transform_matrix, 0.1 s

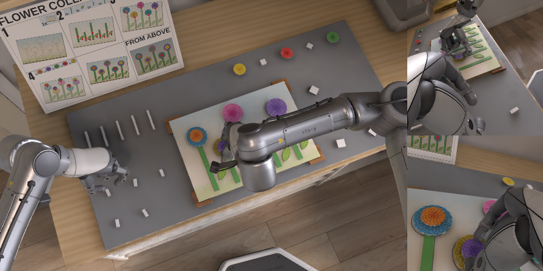R 547 69 39, 10 27 -96, 95 -32 0, 15, tips 16 28 122, 18 71 124, 7 47 75, -11 45 67. L 484 362 149, -28 -5 -96, -18 98 0, 9, tips 17 -33 122, 18 -69 124, 7 -47 80, -11 -43 71. Base. Camera 250 194 1089, 31 -7 -95, -24 -97 0
right matrix: 0.303 0.948 0.096 0.547 0.909 -0.317 0.271 0.069 0.287 0.005 -0.958 0.039; gripper: 0.015; thumb: 0.016 0.028 0.122; index: 0.018 0.071 0.124; middle: 0.007 0.047 0.075; ring: -0.011 0.045 0.067
left matrix: -0.943 -0.182 -0.278 0.484 -0.175 0.983 -0.052 0.362 0.283 0.000 -0.959 0.149; gripper: 0.009; thumb: 0.017 -0.033 0.122; index: 0.018 -0.069 0.124; middle: 0.007 -0.047 0.080; ring: -0.011 -0.043 0.071
base: 0.000 0.000 0.000

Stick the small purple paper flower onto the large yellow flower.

right matrix: 0.303 0.948 0.095 0.547 0.909 -0.317 0.271 0.069 0.287 0.004 -0.958 0.039; gripper: 0.016; thumb: 0.016 0.027 0.122; index: 0.018 0.072 0.124; ring: -0.011 0.044 0.066
left matrix: -0.943 -0.182 -0.278 0.484 -0.175 0.983 -0.051 0.362 0.282 0.000 -0.959 0.149; index: 0.018 -0.068 0.123; middle: 0.006 -0.047 0.080; ring: -0.011 -0.044 0.071
